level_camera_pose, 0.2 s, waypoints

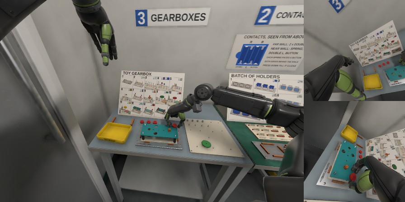R 115 387 428, 2 100 -2, -93 3 38, 29, tips 15 25 124, 23 69 125, 6 69 125, -10 41 62, -22 40 56. L -140 58 390, 0 100 -1, 10 -1 -100, 96, tips 15 12 123, 21 -106 124, 4 -106 125, -13 -107 122, -28 -104 102. Base. Camera 446, 0 50 87, 100 0 0
R529597357502600498407503538029t500500500i500500500m500500500r500500500l500500500 L465514347500600499510499400096t500500500i500500500m500500500r500500500l500500500 B500500500

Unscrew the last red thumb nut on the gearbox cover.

R529597357502600498428503569029m500500501r500500502l500500502
